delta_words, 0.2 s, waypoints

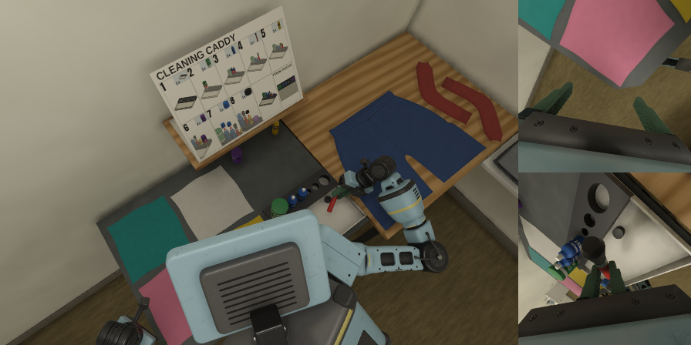R 297 1087 385, -52 84 -15, 85 51 -13, 17. L -331 1027 -69, 0 100 0, 85 0 -52, 110. Base. Camera 1210, 0 92 40, 100 0 0

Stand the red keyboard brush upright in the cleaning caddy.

R left 2 up 3 away 4 tipaway 6 ccw 6 tipleft 2 close 5 L right 0 B500500500
